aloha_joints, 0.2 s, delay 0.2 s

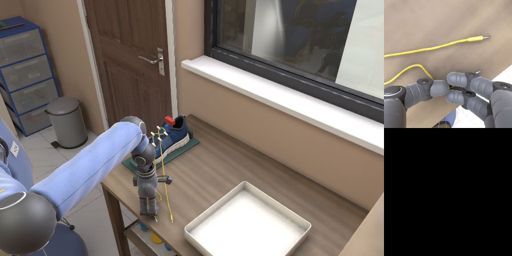R joints 148 64 -143 126 -78 18 -99, 567 -454 9, 1 0 -100, -46 -89 -1, 0, tips 0 -10 158, 15 8 159, -15 7 159. Torso joints 399. Base. Camera 374 -1256 961, 33 74 -59, 91 -42 -2
[2.581, 1.114, -2.491, 2.206, -1.362, 0.318, -1.731, 0.00, 0.000, -0.010, 0.158, 0.015, 0.008, 0.159, -0.015, 0.007, 0.159, 0.399, 0.000, 0.000, 0.000]

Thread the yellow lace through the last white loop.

[2.581, 1.114, -2.491, 2.206, -1.362, 0.318, -1.731, 0.12, 0.000, -0.020, 0.158, 0.015, 0.019, 0.160, -0.015, 0.020, 0.161, 0.399, 0.000, 0.000, 0.000]
